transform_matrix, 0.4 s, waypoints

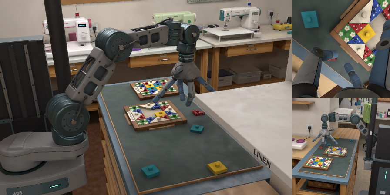R -24 610 75, 0 -1 -100, -100 -2 0, 31, tips 0 -25 158, 124 0 138, 0 25 157, -124 0 138. Base. Camera 991 192 547, -89 23 -39, 26 96 -4
matrix: 0.017 -1.000 0.002 -0.024 -1.000 -0.017 -0.007 0.610 0.007 -0.001 -1.000 0.075; gripper: 0.031; thumb: 0.000 -0.025 0.158; index: 0.124 0.000 0.138; middle: 0.000 0.025 0.157; ring: -0.124 0.000 0.138
base: 0.000 0.000 0.000

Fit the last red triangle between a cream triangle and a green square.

matrix: 0.015 -1.000 0.003 -0.013 -1.000 -0.015 0.002 0.645 -0.002 -0.003 -1.000 0.067; gripper: 0.032
